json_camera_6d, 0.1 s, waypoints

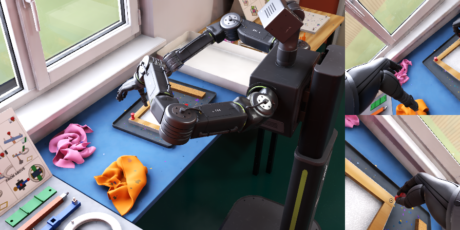R -86 -113 2001, -1 78 62, -87 -32 39, 4, tips 12 31 105, 18 47 106, 3 48 106, -10 41 102, -23 42 92. L -141 -54 1618, 2 79 61, 86 30 -41, 81, tips 13 10 103, 18 -89 104, 3 -90 105, -11 -90 102, -24 -88 86. Base. Camera 1193, -1 -79 -61
{"right": {"position": [-0.086, -0.113, 2.001], "rotation": [-0.502, 0.537, -0.678, -0.865, -0.317, 0.389], "gripper": 0.004, "thumb": [0.012, 0.031, 0.105], "index": [0.018, 0.047, 0.106], "middle": [0.003, 0.048, 0.106], "ring": [-0.010, 0.041, 0.102], "little": [-0.023, 0.042, 0.092]}, "left": {"position": [-0.141, -0.054, 1.618], "rotation": [0.503, -0.532, 0.681, 0.864, 0.296, -0.408], "gripper": 0.081, "thumb": [0.013, 0.010, 0.103], "index": [0.018, -0.089, 0.104], "middle": [0.003, -0.090, 0.105], "ring": [-0.011, -0.090, 0.102], "little": [-0.024, -0.088, 0.086]}, "base": [0.000, 0.000, 0.000]}

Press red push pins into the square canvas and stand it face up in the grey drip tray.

{"right": {"position": [-0.088, -0.105, 2.003], "rotation": [-0.501, 0.536, -0.679, -0.865, -0.320, 0.386], "gripper": 0.000, "thumb": [0.013, 0.037, 0.103], "index": [0.017, 0.042, 0.105], "middle": [0.003, 0.046, 0.105], "ring": [-0.010, 0.041, 0.102], "little": [-0.023, 0.042, 0.092]}, "left": {"position": [-0.141, -0.055, 1.618], "rotation": [0.502, -0.536, 0.679, 0.864, 0.292, -0.409], "gripper": 0.081, "thumb": [0.013, 0.010, 0.103], "index": [0.018, -0.089, 0.104], "middle": [0.003, -0.090, 0.105], "ring": [-0.011, -0.090, 0.102], "little": [-0.024, -0.088, 0.086]}, "base": [0.000, 0.001, 0.001]}
